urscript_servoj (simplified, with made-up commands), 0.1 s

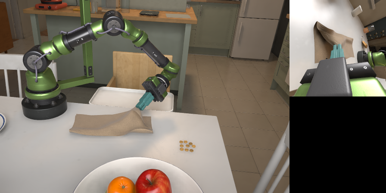R joints -55 59 11 76 -92 132 43, 288 266 64, 21 -88 -43, -33 -48 82, 2. Camera 960 -271 529, -69 57 -44, 62 78 4
servoj([-0.9585, 1.0247, 0.1983, 1.3351, -1.6025, 2.2952, 0.7577])
rq_move(250)

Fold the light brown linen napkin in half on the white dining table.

servoj([-0.9723, 1.0537, 0.1763, 1.2996, -1.6106, 2.3226, 0.7354])
rq_move(247)
